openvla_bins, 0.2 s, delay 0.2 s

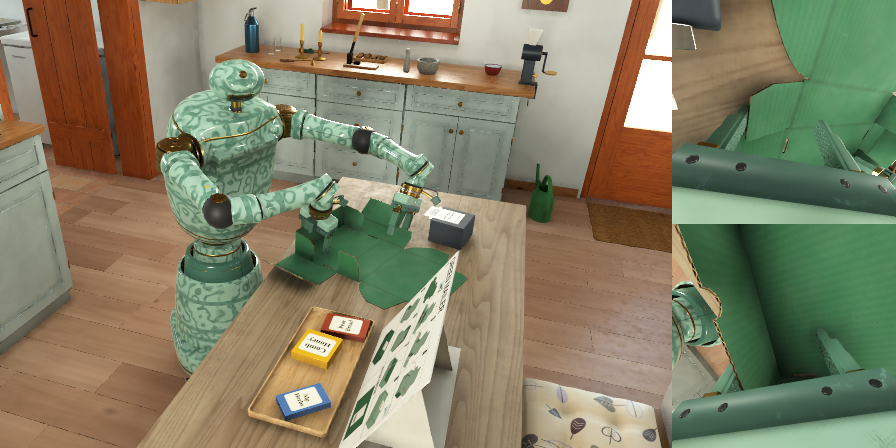R -65 55 1733, -14 72 67, 76 52 -39, 77. L 194 24 1795, -30 94 15, -54 -4 -84, 81. Base. Camera 893, 4 -88 -47

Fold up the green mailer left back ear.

128 128 128 128 128 128 185 116 123 107 128 128 129 188 128 128 128
